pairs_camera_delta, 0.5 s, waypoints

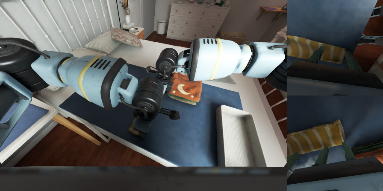R 83 9 502, 0 62 78, 42 -71 57, 45. L 11 129 404, -1 62 79, -41 72 -57, 70. Base. Head 0 52. Camera 1235, 0 -62 -78

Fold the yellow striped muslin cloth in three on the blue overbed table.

R: position x=+0 y=+10 z=+13 | L: position x=+0 y=+11 z=+14 rotation rx=+0.1 ry=+0.1 rz=+0.0 | base forward=+0 left=+0 turn_left=+0.0
